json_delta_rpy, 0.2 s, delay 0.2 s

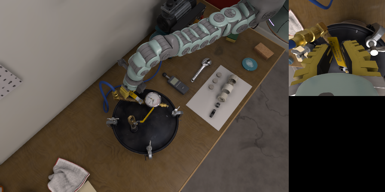R 768 206 384, 28 8 -96, -72 -64 -27, 17. Camera 736 533 1112, -4 -38 -92, -99 11 0

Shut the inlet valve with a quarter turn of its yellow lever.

{"arm": {"position": {"x": -8.8, "y": -4.0, "z": 2.6}, "rotation": {"roll": 0.9, "pitch": 2.3, "yaw": -8.1}, "grip": 0.15}}
